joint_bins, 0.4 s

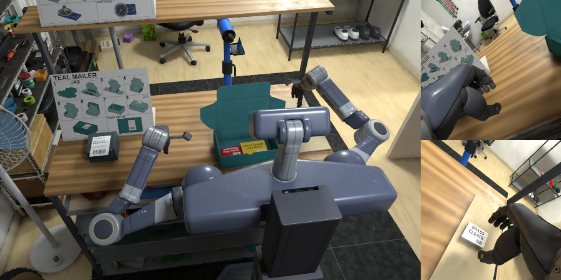R joints 42 86 -67 73 61 -79 30, 643 -269 985, 0 0 -100, 100 -7 0, 62, tips 15 8 124, 21 85 125, 4 85 125, -13 86 122, -27 88 109. L joints 94 82 -57 126 80 -80 29, 397 329 1023, 17 0 -98, -98 0 -17, 32, tips 15 -23 125, 22 -70 126, 3 -70 125, -13 -71 121, -28 -72 109. Torso joints 483. Base. Camera -495 243 1926, 70 -7 -71, -12 -99 -2

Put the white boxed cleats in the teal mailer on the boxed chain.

120 108 118 115 111 149 128 204 128 123 128 128 134 128 128 134 128 128 134 128 128 133 126 128 128 128 128 128 128 128 84 128 128 128 128 128 128 128 128 128 128 128 128 128 128 128 128 128 128 128
